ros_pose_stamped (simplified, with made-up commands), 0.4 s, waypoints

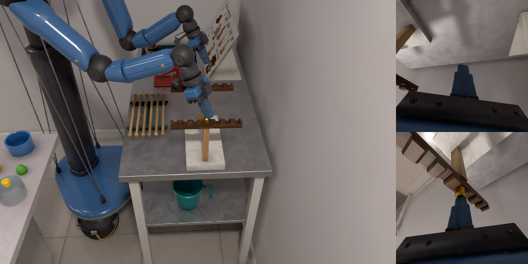R 731 -96 258, 43 1 -90, -2 100 0, 0. L 537 290 218, 46 5 -89, -10 100 0, 0. Base. Camera 1103 -927 989, -33 67 -67, 89 45 1
right_pose: {position: {x: 0.7308, y: -0.0958, z: 0.2575}, orientation: {x: -0.009, y: 0.975, z: 0.003, w: 0.222}}
right_gripper: {position: 0.0000}
left_pose: {position: {x: 0.5370, y: 0.2905, z: 0.2177}, orientation: {x: -0.048, y: 0.970, z: 0.013, w: 0.237}}
left_gripper: {position: 0.0000}
base: {forward: 0.0000, left: 0.0000, turn_left: 0.000}

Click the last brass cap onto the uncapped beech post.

right_pose: {position: {x: 0.7317, y: -0.0976, z: 0.2455}, orientation: {x: -0.009, y: 0.978, z: 0.002, w: 0.206}}
right_gripper: {position: 0.0001}
left_pose: {position: {x: 0.5410, y: 0.2900, z: 0.2154}, orientation: {x: -0.048, y: 0.971, z: 0.014, w: 0.235}}
base: {forward: 0.0001, left: -0.0002, turn_left: -0.001}
